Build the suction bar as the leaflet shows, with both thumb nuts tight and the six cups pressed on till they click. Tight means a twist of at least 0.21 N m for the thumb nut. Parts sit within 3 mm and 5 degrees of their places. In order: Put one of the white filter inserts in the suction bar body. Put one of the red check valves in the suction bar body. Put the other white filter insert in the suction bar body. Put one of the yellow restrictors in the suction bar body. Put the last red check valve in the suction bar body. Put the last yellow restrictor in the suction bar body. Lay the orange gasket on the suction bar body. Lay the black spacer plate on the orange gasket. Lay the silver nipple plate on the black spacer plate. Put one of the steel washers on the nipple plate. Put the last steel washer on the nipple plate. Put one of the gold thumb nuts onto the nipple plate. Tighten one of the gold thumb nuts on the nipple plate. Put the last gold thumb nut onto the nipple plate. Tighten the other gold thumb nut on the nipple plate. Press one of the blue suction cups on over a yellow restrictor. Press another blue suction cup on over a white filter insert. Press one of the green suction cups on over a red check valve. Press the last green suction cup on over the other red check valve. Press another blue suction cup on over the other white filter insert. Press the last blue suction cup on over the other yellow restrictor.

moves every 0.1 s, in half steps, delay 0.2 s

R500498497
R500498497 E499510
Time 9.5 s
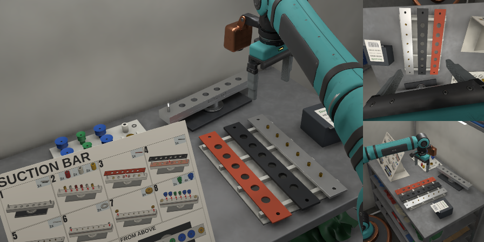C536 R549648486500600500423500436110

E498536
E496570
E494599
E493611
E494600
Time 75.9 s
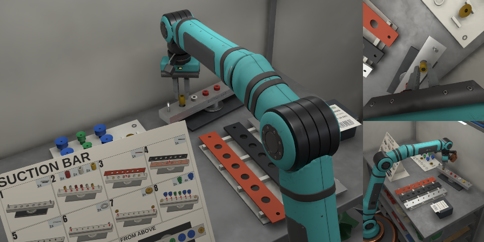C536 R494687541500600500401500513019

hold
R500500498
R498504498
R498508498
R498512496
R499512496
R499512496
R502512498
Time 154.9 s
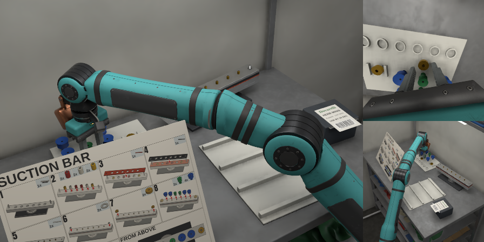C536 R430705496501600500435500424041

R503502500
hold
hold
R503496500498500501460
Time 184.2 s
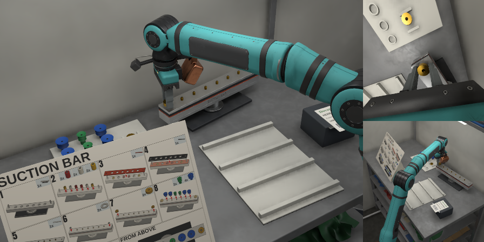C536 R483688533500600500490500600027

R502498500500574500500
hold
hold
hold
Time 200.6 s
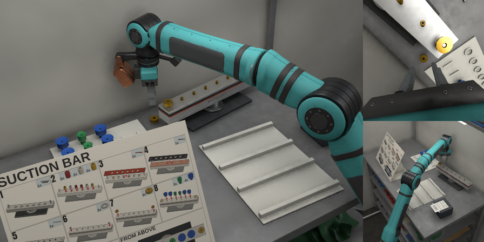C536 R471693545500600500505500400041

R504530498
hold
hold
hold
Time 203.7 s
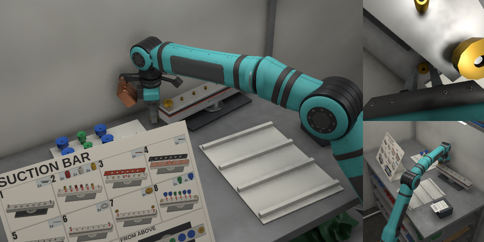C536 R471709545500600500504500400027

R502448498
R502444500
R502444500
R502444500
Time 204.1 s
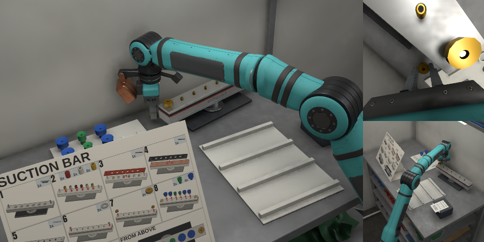C536 R471703545500600500504500400027

R504444500
R504444500
R504444500
R504444500
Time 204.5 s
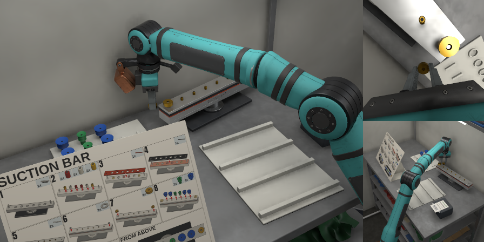C536 R471694545500600500504500400027

R506444500500498500500
R512444505500496500500
R524444509500494500500
R537448516500490500500
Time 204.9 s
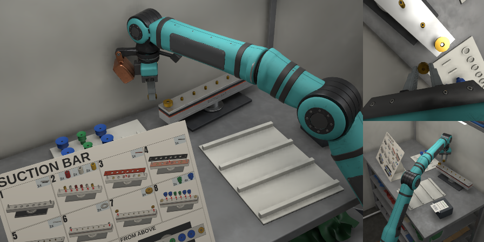C536 R471685545500600500505500400027

R559456526500484500500
R582466534500478500500
R608478547500472500500
R628486555500466500500
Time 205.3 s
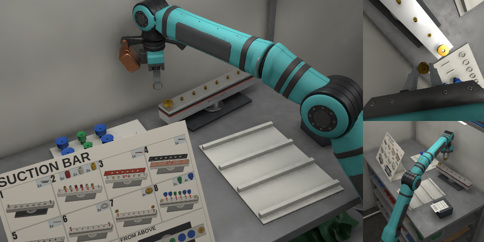C536 R479678548500600500513500401027

R640490561500462500500
R644492563500460500500
R644492564502460499500
R644492567503460499500
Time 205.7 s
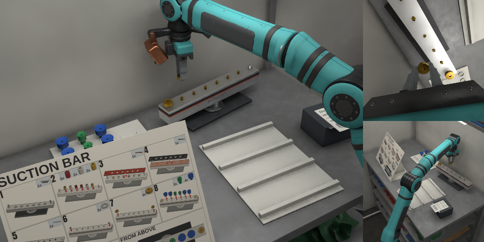C536 R500677558499600499533500406027

R643492568501458498500
R641492571500458500500
R638494573500458500500
R637496575500458500500
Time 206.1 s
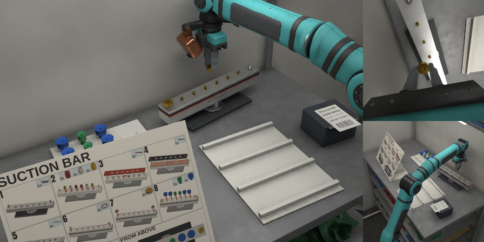C536 R523676569500600500554500416027

R633500573501458498500
R623504568501462498500
R588522550501472499500
R552538528501484499500
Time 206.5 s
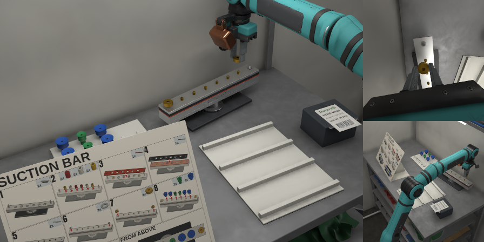C536 R545676582499600500573500431027

R519536510
R506520501
hold
R500498497500500500500
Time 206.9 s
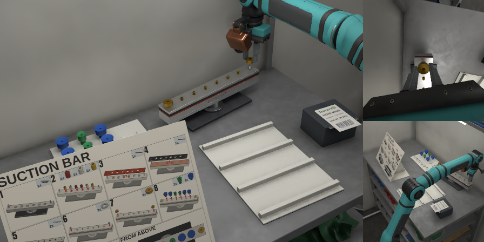C536 R552682586500600500578500437027

hold
hold
hold
hold
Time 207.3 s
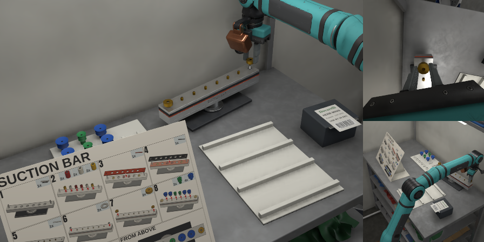C536 R552682586500600500578500437027

R498496494
hold
hold
hold
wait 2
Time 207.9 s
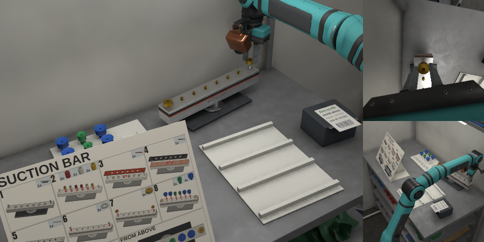C536 R552682585500600500578500437027

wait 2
R499500498
R499504498
R500508497
R500510497
R500510497
R500510497
R500508497
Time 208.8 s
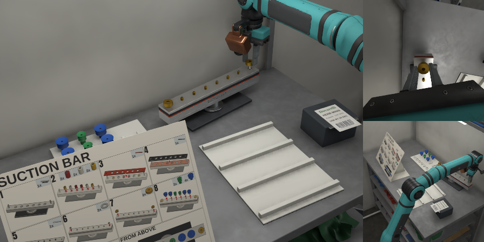C536 R552684585500600500578500437027

hold
hold
R500500497500540500500
R500500497500582500500
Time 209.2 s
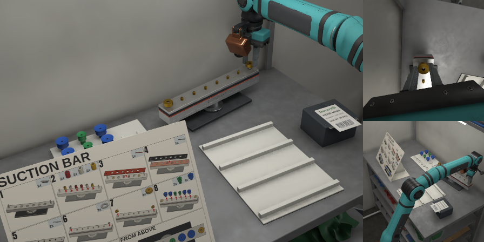C536 R552685585500600500578500437027

R500500497500618500500
R500500497500630500500
R499500497500632500500
R499500497500626500500
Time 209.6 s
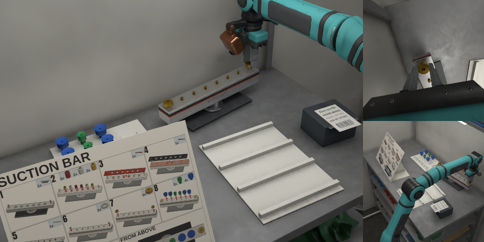C536 R552685585500600500535500406027

R498500498500590500500
R500500498500550500500
hold
R500500498
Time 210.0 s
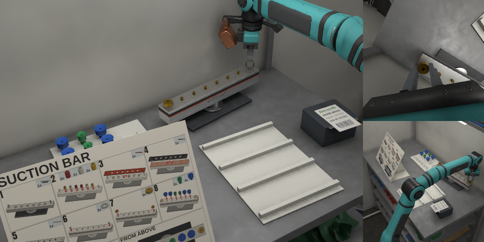C536 R552685585500600500478500402027

hold
hold
R500496498
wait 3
R500498498500500500511
hold
hold
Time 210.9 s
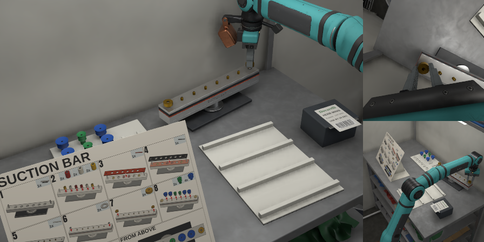C536 R552685585500600500476500403030

hold
R501498498502486508500
R499504496502452526500
R497508497502418543500
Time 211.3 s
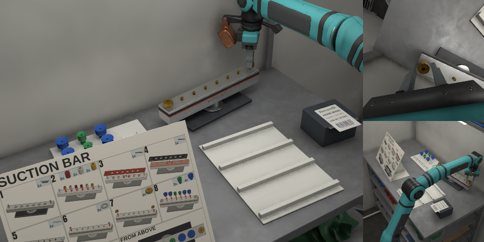C536 R551685585499600500477500403038

R497508496498390539500
R498504496497374524500
R498500498499366510500
R499498497499362504500
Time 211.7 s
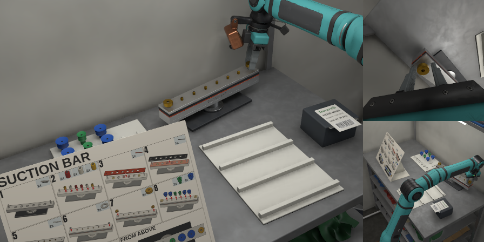C536 R551687585481598494531500405038

R500498496500362500500
R501496496500368500500
R501498494499402498500
R501496497
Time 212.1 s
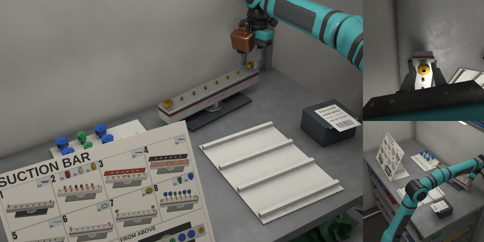C536 R551687585490598482589501454038

hold
R501496498500496500462
hold
hold
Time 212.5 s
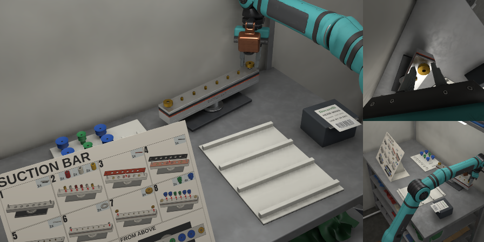C536 R551687585495598480597500477032

hold
R500498498500506500500
R498498499500542500500
R498498499500586500500
R498498499500622500500
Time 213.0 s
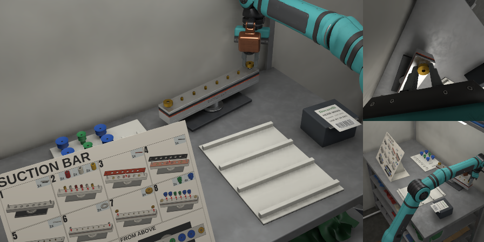C536 R551687585494598480596500472027

R497498499500638500500
R499498498500642500500
R499498499500642500500
R498498499500640500500
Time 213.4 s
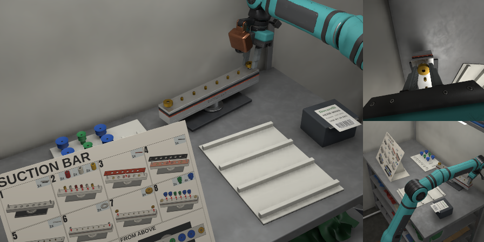C536 R551687585482598489553500415027

R499498497500638500500
R498498498500634500500
R500498498500632500500
R500498498498630500500
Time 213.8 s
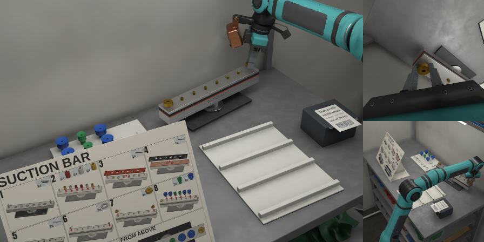C536 R551687585480598505477500403027

R501498497498630501500
R500498497500628500500
R499498496500628500500
R501498496500630500500
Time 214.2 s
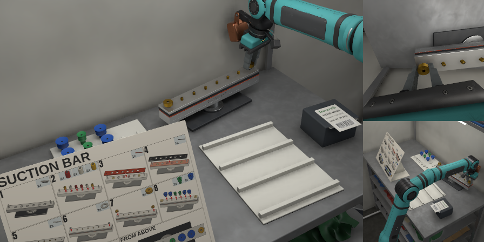C536 R551687586488598518417500444027

R500498496499632502500
R499498496500634502500
R500498496500638500500
R499498494500640500500
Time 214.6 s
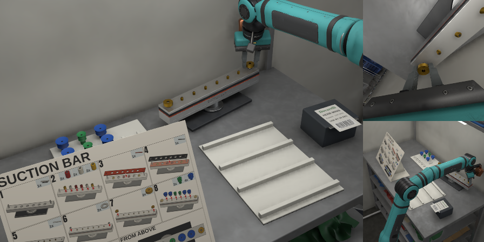C536 R552687586503598521401500516027

R498498494500642500500
R498498494501642502500
R499498496501642501500
R498498496500632500500
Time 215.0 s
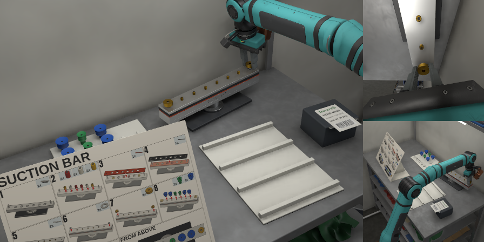C536 R552687585517598512443500582027

R497498497500592500500
R496498497500548500500
hold
hold
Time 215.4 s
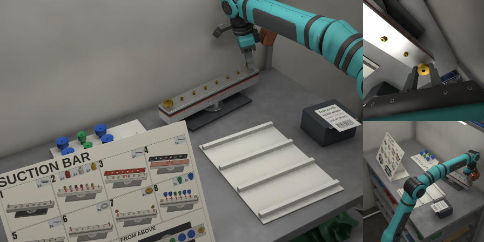C536 R552687585521598500499500600027

hold
R500498498500500500500
hold
hold
hold
R500498498500500500500
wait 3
R500498498500500500500
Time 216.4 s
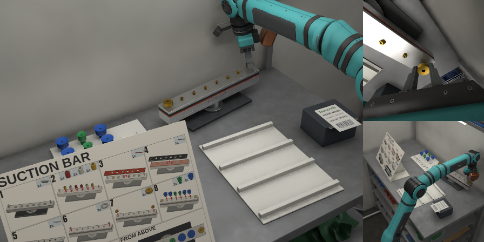C536 R552687585521598499502500600027

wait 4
R500498498500500500511
hold
hold
hold
R502496498500476502500
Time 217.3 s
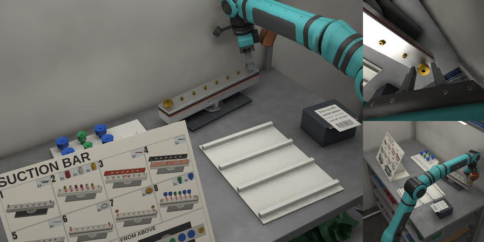C536 R552687585521598499502500600038

R500496498500436502500
R498496498500396502500
R498496498502370500500
R499498498502360501500
R500498500502358501500
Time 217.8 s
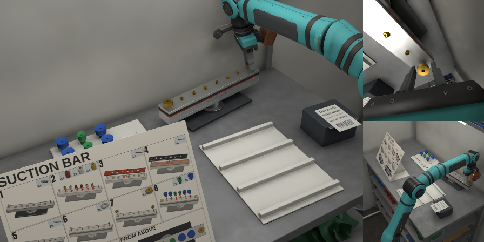C536 R552687585519598506466501594038

R498496499502360501500
R500496500501362502500
R499496498501366502500
R499498498503368501500
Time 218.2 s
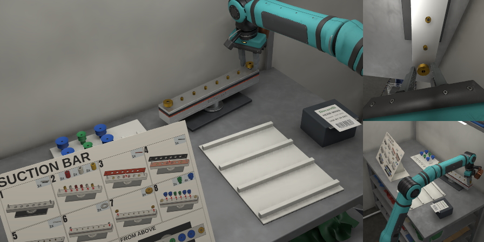C536 R551687585508598518408500540038

R500496498502370502500
R500498498502372502500
R500496498500372502500
R499498497499374502500
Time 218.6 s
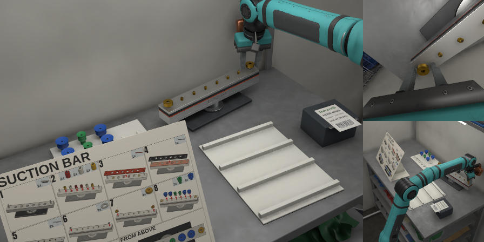C536 R551687585493598519406500466038

R500498497500372500500
R500498497501370501500
R499496496501368502500
R500498496500364500500
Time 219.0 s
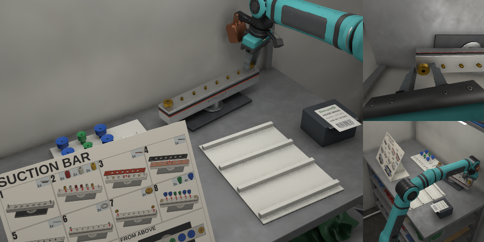C536 R551687585482598510452500412038

R501496496500362500500
R500498496498358500500
R500498498498370500500
R501498498498410499500
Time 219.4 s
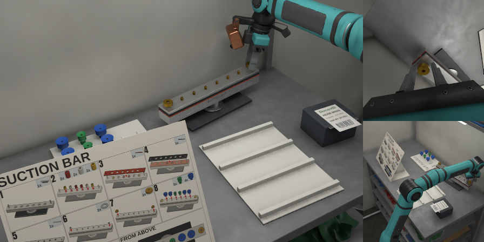C536 R551687585480598495528501404038

R499498497
hold
R499496496500498500462
R500498497
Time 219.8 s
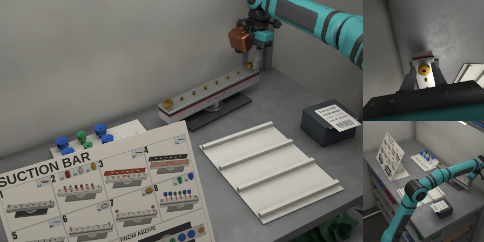C536 R551687585485598486570500428038

hold
hold
R500498497500514500500
R499498499500556500500
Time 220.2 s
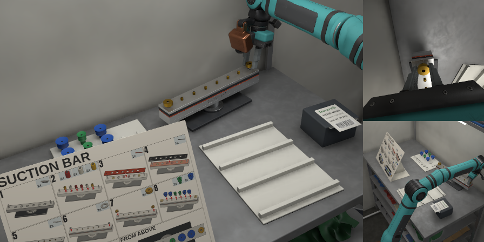C536 R551687585485598485570500429027

R499498499500600500500
R498498499500628500500
R500498500500638500500
R500498500500636500500
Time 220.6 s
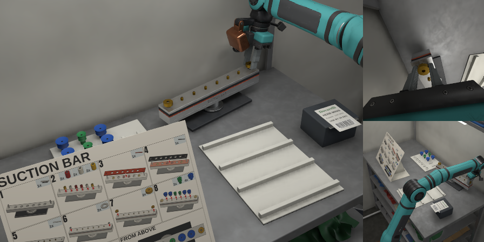C536 R551687585480598493533500406027

R500498498500636500500
R500498498500632500500
R500498498500630500500
R501498497500628500500
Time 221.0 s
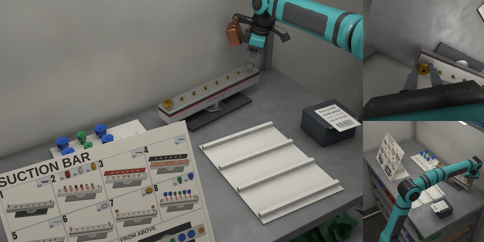C536 R551687585481598509458500409027

R500498497500626500500
R501498499500626500500
R501498498500628500500
R502498496500630500500
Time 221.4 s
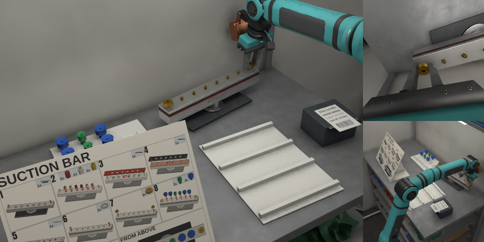C536 R551687586492598519408500461027

R501498496500632500500
R500498496500636500500
R501498496500638500500
R501498496500642500500
